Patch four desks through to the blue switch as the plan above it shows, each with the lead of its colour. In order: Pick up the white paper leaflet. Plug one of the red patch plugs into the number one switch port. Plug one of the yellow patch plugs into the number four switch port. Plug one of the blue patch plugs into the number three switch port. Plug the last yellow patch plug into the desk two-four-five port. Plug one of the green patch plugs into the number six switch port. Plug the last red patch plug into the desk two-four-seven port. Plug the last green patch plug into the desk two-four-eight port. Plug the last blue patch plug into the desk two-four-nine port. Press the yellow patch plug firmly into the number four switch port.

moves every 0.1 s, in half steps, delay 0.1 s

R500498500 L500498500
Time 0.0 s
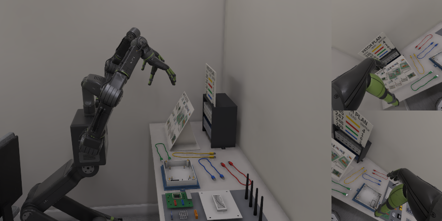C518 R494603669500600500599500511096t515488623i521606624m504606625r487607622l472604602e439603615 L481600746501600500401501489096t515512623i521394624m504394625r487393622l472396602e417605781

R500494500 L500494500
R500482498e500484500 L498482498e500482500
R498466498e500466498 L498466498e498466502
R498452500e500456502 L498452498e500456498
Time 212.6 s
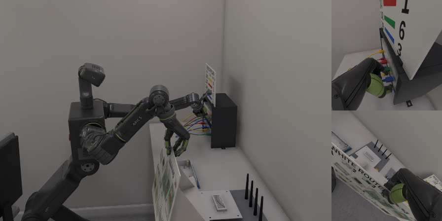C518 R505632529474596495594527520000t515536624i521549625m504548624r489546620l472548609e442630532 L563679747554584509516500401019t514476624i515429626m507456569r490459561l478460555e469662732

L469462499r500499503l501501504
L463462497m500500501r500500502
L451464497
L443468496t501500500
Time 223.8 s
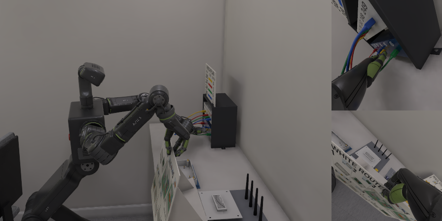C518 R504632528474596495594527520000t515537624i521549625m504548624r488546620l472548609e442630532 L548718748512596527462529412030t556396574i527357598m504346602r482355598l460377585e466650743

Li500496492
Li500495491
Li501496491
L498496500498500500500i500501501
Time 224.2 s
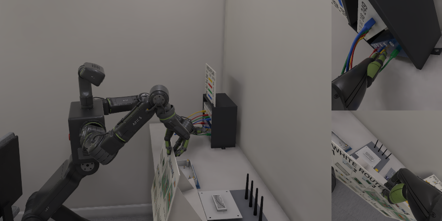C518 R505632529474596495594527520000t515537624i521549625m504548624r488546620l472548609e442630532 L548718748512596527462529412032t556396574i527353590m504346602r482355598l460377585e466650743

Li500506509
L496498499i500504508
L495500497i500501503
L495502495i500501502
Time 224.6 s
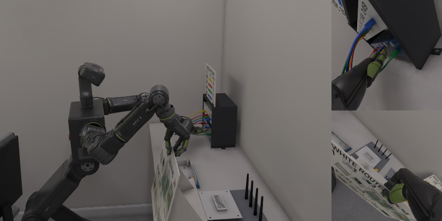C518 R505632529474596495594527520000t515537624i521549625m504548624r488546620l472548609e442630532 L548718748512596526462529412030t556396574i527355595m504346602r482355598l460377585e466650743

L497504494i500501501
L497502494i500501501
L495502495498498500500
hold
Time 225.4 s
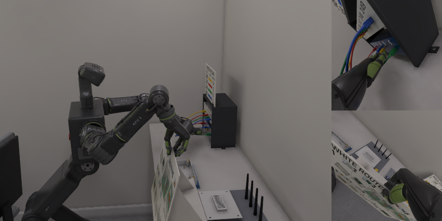C518 R504632529474596495594527520000t515537624i521549625m504548624r488546620l472548609e442630532 L547719746511596526462528412030t556396574i527356597m505346601r482355598l460377585e467651742

L496498501
Lm499502503
Lm498502503
hold
Lm498503503
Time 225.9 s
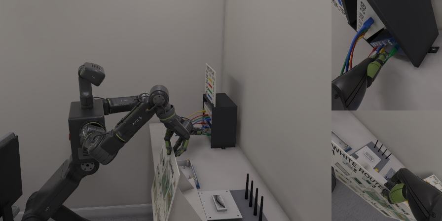C518 R505632529474596495594527520000t515537624i521549625m504548624r488546620l472548609e442630532 L547719746511596526462528412030t556396574i527356597m505346601r482355598l460377585e467651743

Lm498503503
L498494500
L498486500
L496480499
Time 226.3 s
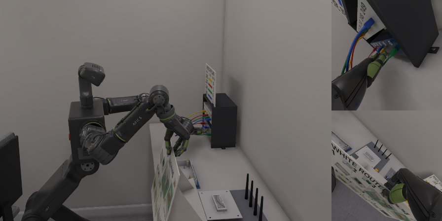C518 R505632529474596495594527520000t515537624i521549625m504548624r488546620l472548609e442630532 L547718746511596526462528412029t556396574i527356597m504348603r482355598l460377585e467650743

L496478501
L498484502m501499499
Lm501498498
hold
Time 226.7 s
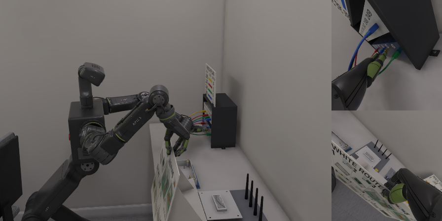C518 R504632529474596495594527520000t515537624i521549625m504548624r488546620l472548609e442630532 L547715746511596526462528412029t556396574i527356597m504348603r482355598l460377585e466649743

L498498500
hold
hold
Li498508509
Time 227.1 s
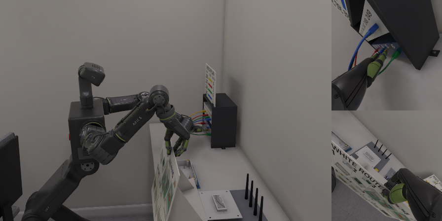C518 R505632529474596495594527520000t515537624i521549625m504548624r488546620l472548609e442630532 L547715746511596526462528412030t556396574i527356597m504347602r482355598l460377585e466649743

hold
Rt499528487m501493495 Li498508508
hold
hold
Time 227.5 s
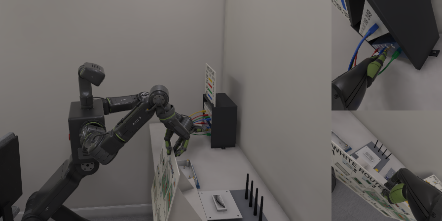C518 R505632529474596495594527520000t515537624i521549625m506548624r488546620l472548609e442630532 L547715746511596526462528412025t556396574i525366607m504347602r482355598l460377585e466649743

Rm499495497
hold
hold
Rt500528487m500493496
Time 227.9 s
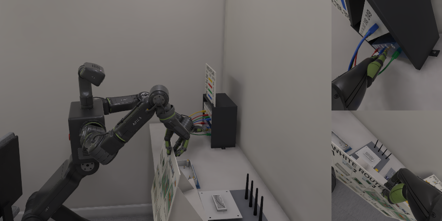C518 R505632529474596495594527520000t515537624i521549625m504548624r488546620l472548609e442630532 L547715746511596526462528412025t556396574i525366607m504347602r482355598l460377585e466649743

hold
hold
Rm501491495r500498499 L501496504
L503496506
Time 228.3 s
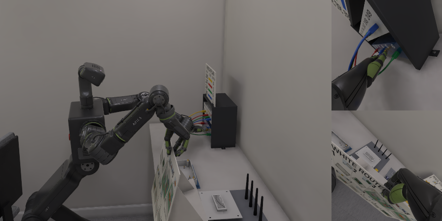C518 R504632529474596495594527520000t515537624i521549625m503548623r488546620l472548609e442630532 L547715746511596526462528412025t556396574i525366607m504347602r482355598l460377585e466649743

L503496506
Rm503490494r501497499 L501496506
L501498506
L499500508
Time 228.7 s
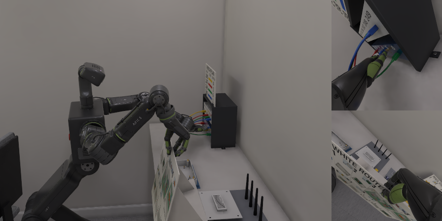C518 R505632529474596495594527520000t515537624i521549625m503547623r488546620l472548609e442630532 L548714747511596526462528412025t556396574i525366607m504347602r482355598l460377585e467649743

Rm502491495r500498499 L499500506
L499500506
L501498504
Rt499529486m501492495r501497499 L503498504
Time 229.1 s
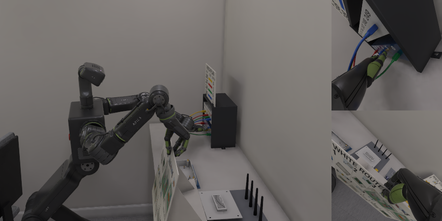C518 R504632529474596495594527520000t515537624i521549625m504548624r488546620l472548609e442630532 L549715748511596526462528412025t556396574i524366607m504347602r482355598l460377585e467649743

L503498504i501500501
Rm502491494 L502500502
L504500501i503501501
Rm502492496r500498499 L507498503500502500500i505500500
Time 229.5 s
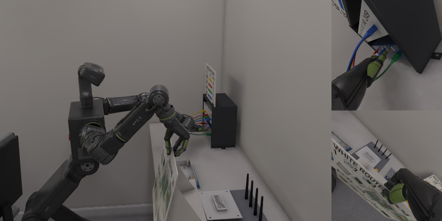C518 R504632529474596495594527520000t515536624i521549625m507547623r489545620l472548609e442630532 L550715748511596526463528412025t556396574i522366608m504347602r482355598l460377585e467650742

Rm498498500 L507498503i508500500
Rm497500500 L507500503i511499499
Rm497498499r501496498 Li513497497
Rt499528487m499493496 Li513496495
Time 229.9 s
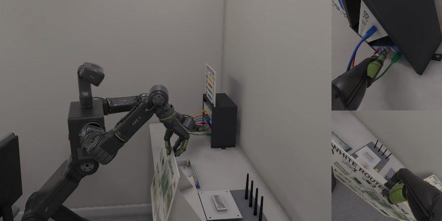C518 R504632529474596495594527520000t515537624i521550625m505549625r488547621l472548609e442630532 L550715748512596527464529411024t556396574i522368609m504347602r482355598l460377585e467651741

hold
Rm501492495r501496498 Li513496495
hold
hold
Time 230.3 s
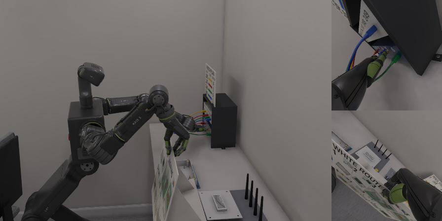C518 R504632529474596495594527520000t515537624i521549625m506548624r489546620l472548609e442630532 L550715749512596527464529411024t556396574i523367608m504347602r482355598l460377585e467651741

Rt500528487m499495497r500498499
Li513495495
L504498501498508502500
Rm500493496r500496498 L504498501498512502500
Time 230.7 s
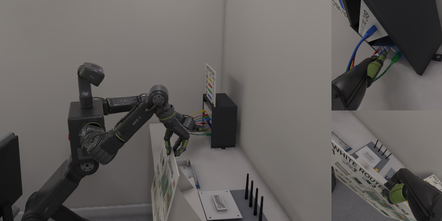C518 R504632528474596495594527520000t515537624i521549625m504548624r488546620l472548609e442630532 L550715748512596526464529411025t556396574i523366607m504347602r482355598l460377585e467651741

L505498503498514502500i513496495
L507498503498514502500i513496495
Rm501492495r501495498 L507498503498514502500
L509498503498514502500i513497496
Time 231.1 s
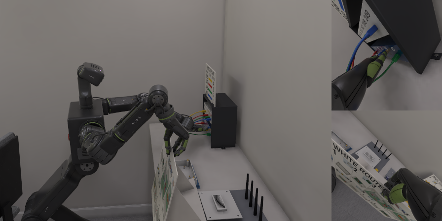C518 R504632529474596495594527520000t515537624i521550625m503548624r488546620l472548609e442630532 L550715749513596526461529413025t556396574i522366606m504347602r482355598l460377585e467650743

L510498502498514502500i513497497
Rm503491495r502495498 L509498505498516502500i513497498
Li512500501
L509500503499510504500
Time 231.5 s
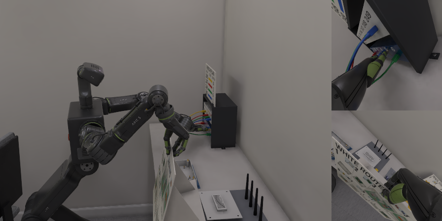C518 R504632528474596495594527520000t515537624i521549625m503547623r488544620l472548609e442630532 L550714749515595526457530415024t556396574i519367608m504347602r482355598l460377585e466650745

Rt499529487r500498498 Li513496497
Li513493494
Li513495495
Li513495495
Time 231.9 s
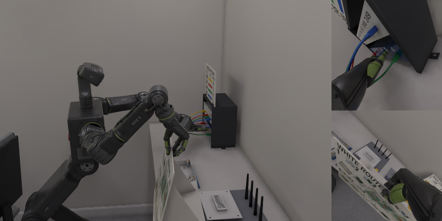C518 R504632528474596495594527520000t516536624i521549625m503546623r488544620l472548609e442630532 L550714749515595526456530415024t556396574i518368609m504347602r482355598l460377585e465649745

Li513495495
L509500503499510504500i513492493
L507500505499514504500i513491492
L507500505i513493495
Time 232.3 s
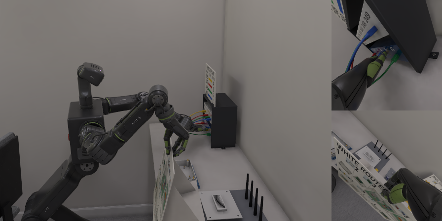C518 R504632528474596495594527520000t516536624i521549625m503546623r488544620l472548609e442630532 L550715749515595526455530416024t556396574i517367607m504347602r482355598l460377585e465649745

Li513495496
L502502502500500500500i513495497
hold
L502500502i513496497
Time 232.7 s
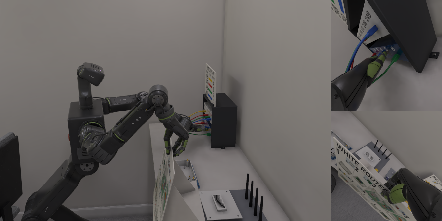C518 R504632529474596495594527520000t516536624i521549625m503546623r488544620l472548609e442630532 L550715749516595527456531416025t556396574i519366607m504347602r482355598l460377585e465650746

Li513496496
hold
Rt498529486 L505498503i513495495
L507498503498506502500i513495495
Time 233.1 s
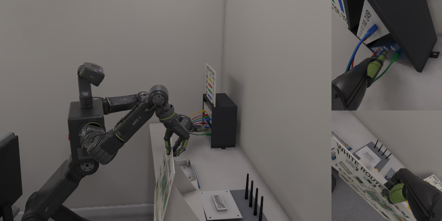C518 R504632529474596495594527520000t515536624i521549625m503546623r488544620l472548609e442630532 L549715749516595527456531416024t556396574i520367608m504347602r482355598l460377585e465649746

L507498503498508502500
L509498503498510502500
L509500505498512502500
L511500504498512502500i513495495
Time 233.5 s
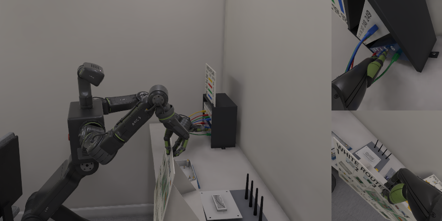C518 R504632528474596495594527520000t515536624i521549625m503547623r488544620l472548609e442630532 L549715749516595526455531416024t556396574i519367608m504347602r482355598l460377585e465649747

L511498504499512504500i513495495
L513500504499512504500i513495495
L513500504499512504500i513495495
L512502502i513494495
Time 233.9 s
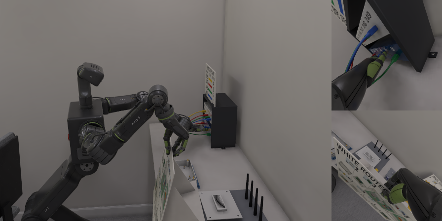C518 R504632528474596495594527520000t515536624i521549625m503547623r488544620l472548609e442630532 L550715749518595526453531418023t556396574i516369609m504347602r482355598l460377585e464649747

L510500502497510505500i513494495
Li513494496
Li513494496
Li513494496
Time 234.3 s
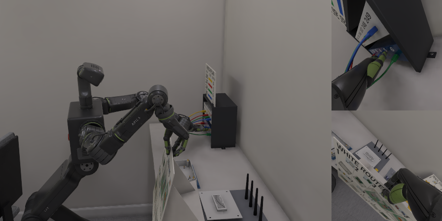C518 R504632528474596495594527520000t515536624i521549625m503547623r488544620l472548609e442630532 L550715749518595526452531418023t556396574i514369609m504347602r482355598l460377585e464649748

hold
Li513494496
L507502503
Rt497529486i498482491m502493496r501498499 L500500500i513494495
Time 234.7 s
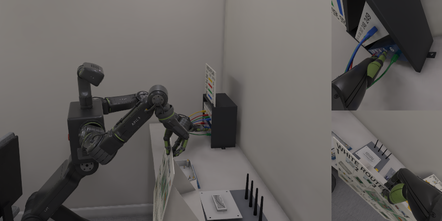C518 R504632528474596495594527520000t515536624i521549625m503547623r488544620l472548609e442630532 L550715749518595526451531418023t556396574i513369609m504347602r482355598l460377585e464649748

L493496491
L487492480498506502500i513494495
Ri498481491r500499499 L485488466498504502500i513495495
L481484456i507495495
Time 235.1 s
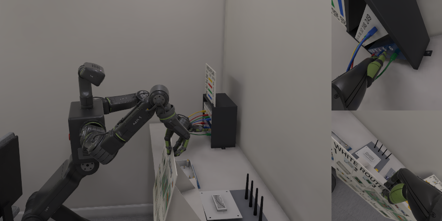C518 R505632529474596495594527520000t515536624i521549625m502547624r489545620l472548609e442630532 L548714745517595525450530419025t556396574i527365606m504347602r482355598l460377585e464648749

L481482452500498502500i500498498e507482481
Ri499482492m503492495 L488488472i497500500
Li496502501
Rm501495497 L498498502
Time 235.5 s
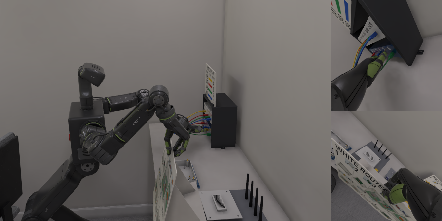C518 R504632528474596495594527520000t515536624i521549625m507547624r488545620l472548609e442630532 L546712738516595525450530419025t556396574i526366608m504347602r482355598l460377585e465645746

Rm497501501
Li500497497
Rm499496498 L495496495
Rt499529487m500493496 L494494487500498498500
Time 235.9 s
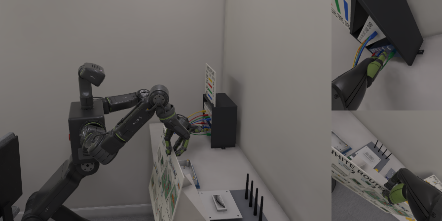C518 R505632529474596495594527520000t514536624i521548625m504549625r488548621l472548609e442630532 L546712738516595525450530419024t556396574i525368609m504347602r482355598l460377585e465645746

R496496501 L492490475
L488488463500496500500
L487486455502494500500
L487484453502494500500
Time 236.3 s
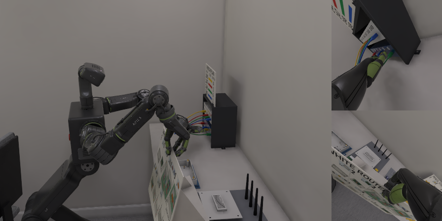C518 R504632528474596495594527520000t514536624i521548625m504548624r488547621l472548609e442630532 L544710730516595526453531417024t556396574i525368609m504347602r482355598l460377585e467645742

Rm501493496r501496498 L487484451500496500500
L487484451500496498500e511490466
L485486454500494498500
L486486458
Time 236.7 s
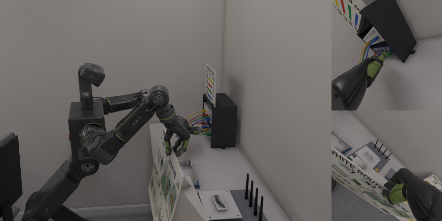C518 R504632528474596495594527520000t514536624i521548625m505548624r488547620l472548609e442630532 L542707720516595527456531416024t556396574i525368609m504347602r482355598l460377585e468644737

L489488467500496500500
L493492479
Rt500529487m500494497 L496496488
hold
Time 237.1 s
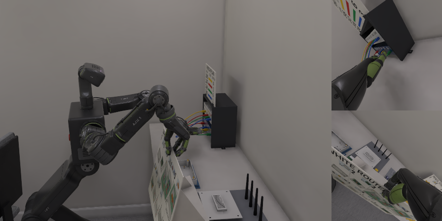C518 R504632528474596495594527520000t514536624i521548625m505548624r488547620l472548609e442630532 L540705714516595527458531415024t556396574i525368609m504347602r482355598l460377585e470643732

hold
Ri498484493m501493496 L488486498498502500500
L473472492496502501500
L456454486494504501500
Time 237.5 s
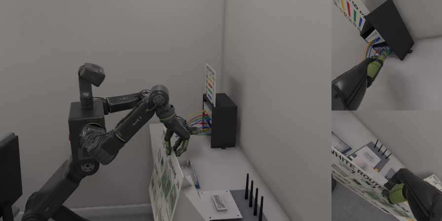C518 R505632528474596495594527520000t514536624i522548625m505548624r488547620l472548609e442630532 L537703712516595526457530415024t556396574i525368609m504347602r482355598l460377585e469641734

Rt501529486i497483492m499495497 L440440481490508501500e481454535
L432428478488510502500e475444538
L428424476488510502500e472436530
Ri498484492m501493495 L426424477488510502500e465418521
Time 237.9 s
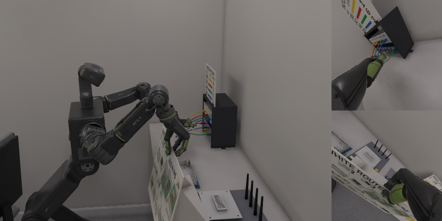C518 R504632528474596495594527520000t515536624i521548625m504548624r488547620l472548609e442630532 L526691708517597518452524416024t556396574i525368609m504347602r482355598l460377585e466633740

L427426483486508502500e459416520
L430430504486508504500e453438537
Ri499484493m501493497 L435436528486510504500e444462561
L441442553486510504500e433478579
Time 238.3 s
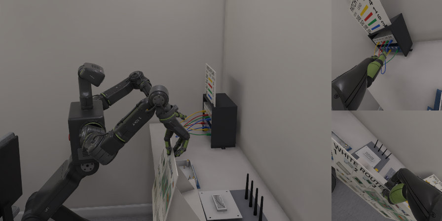C518 R504632528474596495594527520000t515537624i520550625m504548624r489546620l472548609e442630532 L511675706517598508446516417024t556396574i525368609m504347602r482355598l460377585e457618747

Ri499482492r500498499 L446446571488510504500e422488587
Rt500528487i497481491m499495497 L447446581488510504500e412498588
L447448579488510504500e407506581
Ri498483492m500494496r501496498 L449450576488510504500e407514570
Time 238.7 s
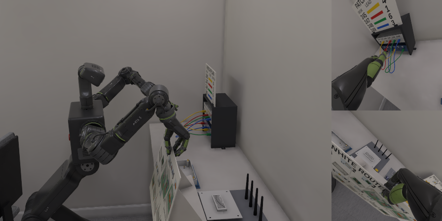C518 R504632529474596495594527520000t515536624i521549625m504548624r488547620l472548609e442630532 L499664721515599498439507421024t556396574i525368609m504347602r482355598l460377585e440615766

Rm501493496 L454454570490510503500e414518559
L466464554492508503500
L477478536494504503500
L489490518
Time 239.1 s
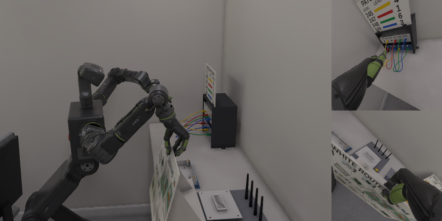C518 R504632529474596495594527520000t515536624i521549625m505548624r489546620l472548609e442630532 L491655734512599490434501425024t556396574i525368609m504347602r482355598l460377585e421618779

hold
hold
L498498502
hold
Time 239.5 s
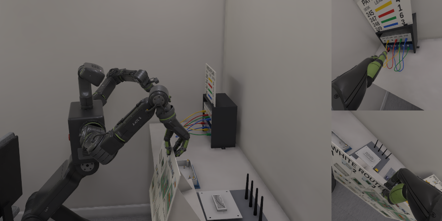C518 R504632528474596495594527520000t515536624i521549625m505548624r489546620l472548609e442630532 L490654735512599490434500425024t556396574i525368609m504347602r482355598l460377585e419619780

Lt511508504i499501500m500502502
Lt523532520i498510507m500512510r501505506l501501502
Lt514562538i497519512m500529519r502513512l504506507
Lt479585545i497520511m500534518r504524518l508513513
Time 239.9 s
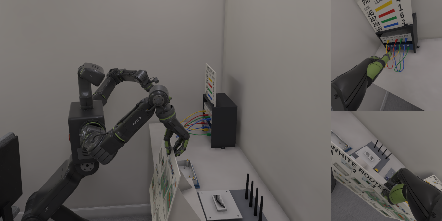C518 R504632528474596495594527520000t515536624i521549625m505548624r489546620l472548609e442630532 L490654735512599490434500425033t573414586i523377616m504355610r483358601l461378586e419619780

Lt441585530i498514506m500529511r504530517l509514513
Lt446555512i499507503m500518505l507510509
Lt468528499m500510502r501513505l504504503
Lt488510497l502504503
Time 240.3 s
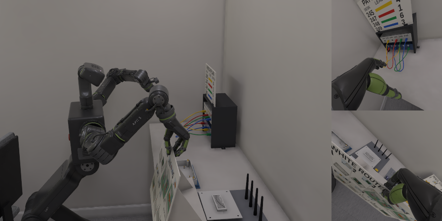C518 R504632528474596495594527520000t515536624i521549625m505548624r489546620l472548609e442630532 L490654735512599490434500425096t522506625i521394624m504391625r487390621l470393600e419619780

hold
L498496502
L502484500501502496500
L506466497503502491500
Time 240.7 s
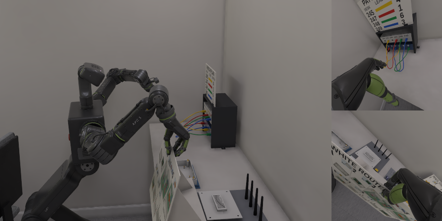C518 R504632528474596495594527520000t515536624i521549625m505548624r489546620l472548609e442630532 L490654735512599490434500425096t515512623i521394624m504393626r487393622l472396602e419619780

L511442492504500485500
Rt501528487r500497498 L516420487505500479500
L518408485507500477500e501462480
L516404485506500475500e500458476
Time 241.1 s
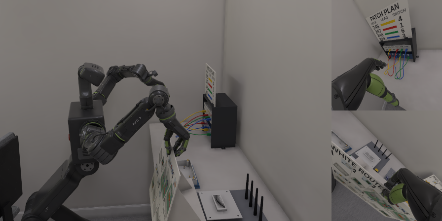C518 R504632528474596495594527520000t515536624i521549625m505548624r488546620l472548609e442630532 L494637732526596494435513425096t515512623i521394624m504393626r487393622l472396602e420613777

L509400482506500473500e498462476
L503400481506500475500e498464476
L499400480506500475500e498462474
L497400478506500475500e496462472
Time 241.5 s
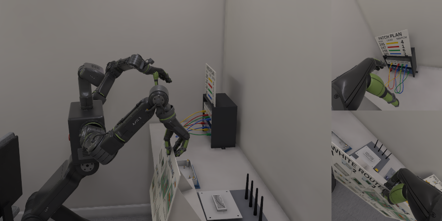C518 R504632528474596495594527520000t515536624i521549625m505548624r488546620l472548609e442630532 L497615728544590498439529427096t515512623i521394624m504393626r487393622l472396602e419605771

L490402475506500475500e492462473
L484404474506500475500e490464471
L480406473504500475500e490466473
L480414477503500477500e490470473
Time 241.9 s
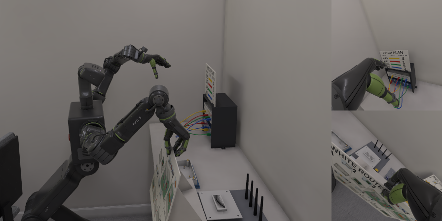C518 R504632528474596495594527520000t515536624i521549625m505548624r488546620l472548609e442630532 L495594722560580502445543428096t515512623i521394624m504393626r487393622l472396602e417597765

L485436484504500483500
L490458489502500490500
L495480497
hold
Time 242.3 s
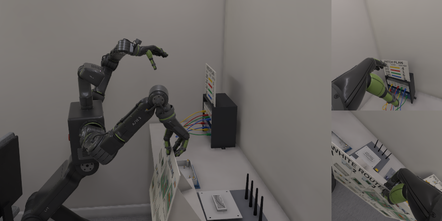C518 R504632528474596495594527520000t515536624i521549625m505548624r488546620l472548609e442630532 L493584719566575503449548429096t515512623i521394624m504393626r487393622l472396602e416593762

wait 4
L498500502
hold
L498500502
hold
